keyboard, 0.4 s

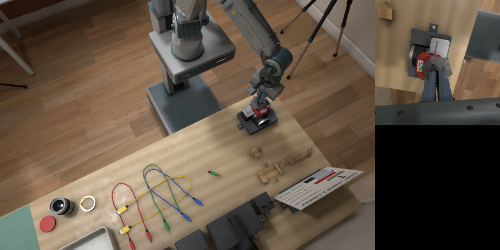R 268 849 490, 1 100 0, -69 1 73, 4. Base. Camera 1841, -2 91 41, 100 2 0

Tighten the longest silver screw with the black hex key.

> f3 e9 x4
